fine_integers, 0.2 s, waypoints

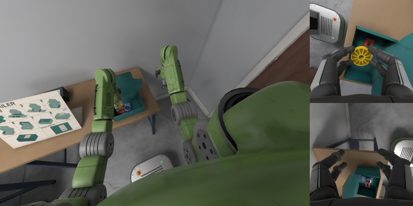R 581 -300 186, 21 0 -98, -98 0 -21, 80, tips 19 -48 147, 18 48 146, -18 48 146, -18 -48 146. L 539 47 139, -2 6 -100, 96 27 0, 31, tips 19 23 146, 18 -24 146, -18 -28 146, -18 28 146. Base. Camera 97 -29 774, 48 -21 -85, -41 -91 0
58079,-30036,18577,-21122,21076,-2233,8030,1876,-4800,14687,1842,4830,14648,-1842,4828,14613,-1842,-4797,14634,53863,4671,13928,-18643,-24645,-572,3063,1851,2308,14617,1842,-2355,14613,-1842,-2818,14587,-1842,2778,14597,0,0,0

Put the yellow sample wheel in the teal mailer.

58075,-30039,18564,-21129,21078,-2226,7995,1902,-4730,14711,1842,4755,14648,-1842,4817,14610,-1842,-4811,14638,54933,-453,12749,-20083,-23636,-517,1575,1869,1318,14343,1942,-859,14186,-1742,-1309,14188,-1742,1087,14116,-7,1,-2
